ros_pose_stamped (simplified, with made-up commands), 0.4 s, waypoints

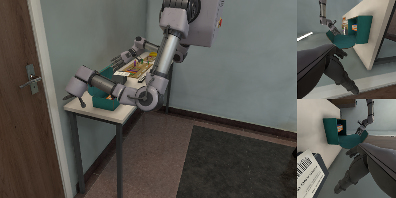R 577 -228 147, 75 27 -61, -27 96 8, 96, tips 15 -12 123, 26 104 125, 5 106 125, -16 106 122, -40 102 103. L 534 268 151, 81 -13 -57, 7 99 -11, 96, tips 15 12 123, 26 -104 125, 5 -106 125, -16 -106 122, -39 -99 105. Base. Camera -170 1006 624, 32 -83 -45, -92 -39 5
right_pose: {position: {x: 0.5772, y: -0.2279, z: 0.1474}, orientation: {x: -0.106, y: 0.891, z: 0.098, w: 0.430}}
right_gripper: {position: 0.0960}
right_thumb: {thumb_x: 0.0149, thumb_y: -0.0123, thumb_z: 0.1230}
right_index: {index_x: 0.0258, index_y: 0.1041, index_z: 0.1249}
right_middle: {middle_x: 0.0050, middle_y: 0.1059, middle_z: 0.1254}
right_ring: {ring_x: -0.0161, ring_y: 0.1064, ring_z: 0.1220}
right_little: {little_x: -0.0397, little_y: 0.1019, little_z: 0.1032}
left_pose: {position: {x: 0.5343, y: 0.2677, z: 0.1511}, orientation: {x: 0.007, y: 0.887, z: -0.068, w: 0.457}}
left_gripper: {position: 0.0960}
left_thumb: {thumb_x: 0.0149, thumb_y: 0.0122, thumb_z: 0.1230}
left_index: {index_x: 0.0257, index_y: -0.1037, index_z: 0.1250}
left_middle: {middle_x: 0.0050, middle_y: -0.1063, middle_z: 0.1254}
left_ring: {ring_x: -0.0161, ring_y: -0.1065, ring_z: 0.1220}
left_little: {little_x: -0.0390, little_y: -0.0986, little_z: 0.1050}
base: {forward: 0.0000, left: 0.0000, turn_left: 0.000}

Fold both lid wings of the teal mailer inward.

right_pose: {position: {x: 0.5906, y: -0.2209, z: 0.1499}, orientation: {x: -0.101, y: 0.879, z: 0.100, w: 0.454}}
right_thumb: {thumb_x: 0.0150, thumb_y: -0.0124, thumb_z: 0.1231}
right_index: {index_x: 0.0259, index_y: 0.1046, index_z: 0.1249}
right_middle: {middle_x: 0.0050, middle_y: 0.1061, middle_z: 0.1253}
right_ring: {ring_x: -0.0160, ring_y: 0.1060, ring_z: 0.1221}
right_little: {little_x: -0.0396, little_y: 0.1013, little_z: 0.1038}
left_pose: {position: {x: 0.5401, y: 0.2692, z: 0.1497}, orientation: {x: 0.010, y: 0.885, z: -0.052, w: 0.463}}
left_gripper: {position: 0.0957}
left_thumb: {thumb_x: 0.0151, thumb_y: 0.0117, thumb_z: 0.1234}
left_index: {index_x: 0.0261, index_y: -0.1053, index_z: 0.1248}
left_middle: {middle_x: 0.0050, middle_y: -0.1061, middle_z: 0.1253}
left_ring: {ring_x: -0.0164, ring_y: -0.1064, ring_z: 0.1221}
left_little: {little_x: -0.0396, little_y: -0.1019, little_z: 0.1029}
base: {forward: 0.0000, left: 0.0003, turn_left: 0.000}
